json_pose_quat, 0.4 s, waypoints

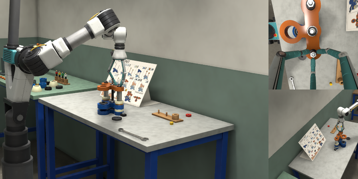R 605 -80 187, -1 -1 -100, 85 -53 0, 24, tips 0 -18 199, 16 10 199, -17 9 199. Base. Camera -711 -2015 644, 58 79 -21, 81 -59 1
{"arm": {"position": [0.605, -0.080, 0.187], "rotation": [0.001, 0.874, 0.486, -0.005], "gripper": 0.024, "thumb": [0.000, -0.018, 0.199], "index": [0.016, 0.010, 0.199], "middle": [-0.017, 0.009, 0.199]}, "base": [0.000, 0.000, 0.000]}

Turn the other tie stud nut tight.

{"arm": {"rotation": [0.002, 0.497, 0.868, -0.004], "gripper": 0.025, "thumb": [0.000, -0.019, 0.199], "middle": [-0.016, 0.008, 0.199]}}
